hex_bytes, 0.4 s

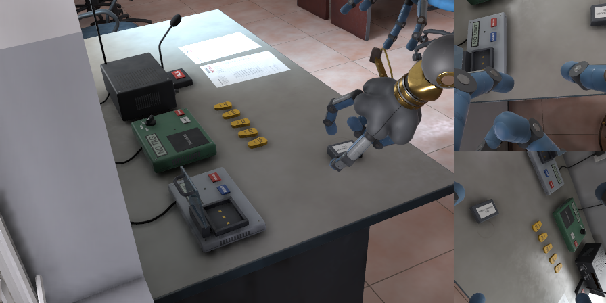R 352 497 1282, -66 67 -33, -60 -20 77, 195, tips 0 -110 179, 109 0 179, 0 109 179, -109 0 179. L 199 570 859, -41 78 47, 54 -21 82, 105, tips 0 62 179, 40 0 179, 0 -62 179, 26 0 122. Camera 830, -5 56 83, 100 8 0

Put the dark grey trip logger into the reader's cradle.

6B58936DF800800800000800800800800800800800800800800800800892D39A8E6D4723BB37598008008008008008008008008007F28007B6
